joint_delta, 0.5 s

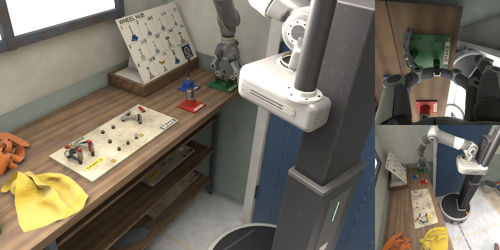R joints -8 68 -42 91 43 52 90, 598 -229 62, -2 -4 -100, -95 -30 3, 9, tips 0 -18 157, 30 94 176, 0 14 159, -30 98 175. Torso joints 912. Base. Camera -490 849 768, 66 -52 -54, -61 -80 2

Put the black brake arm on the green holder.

R503505503498505495499491t500506498i500500500m500490494r500500500 B500500500
